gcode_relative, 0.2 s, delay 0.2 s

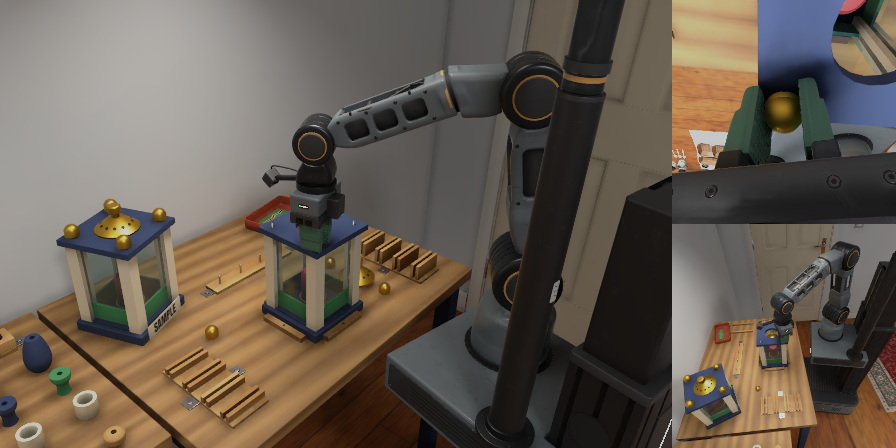R 329 246 998, 0 1 -100, 47 -88 -1, 25. Base. Camera -392 776 1516, 69 -55 -48, -61 -79 2

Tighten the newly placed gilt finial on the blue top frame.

G91 G1 X-0.3 Y0.3 Z-0.1 A0.0 B0.0 C-21.5 S0.0
